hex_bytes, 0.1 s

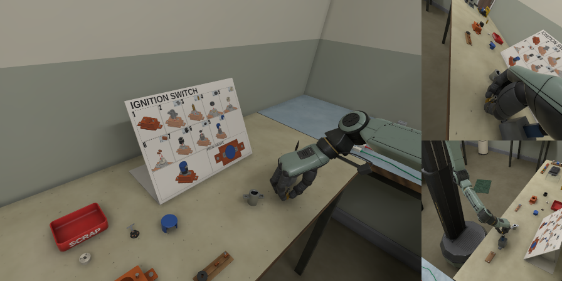R 264 481 507, -4 100 5, -100 -4 -4, 9, tips 21 41 148, 31 70 149, 8 69 149, -13 52 67. Base. Camera 508, 4 52 85, 100 -7 0

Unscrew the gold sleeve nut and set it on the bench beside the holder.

8037FD821800800800FFF7F87E980C800800800800800800800800800800800800
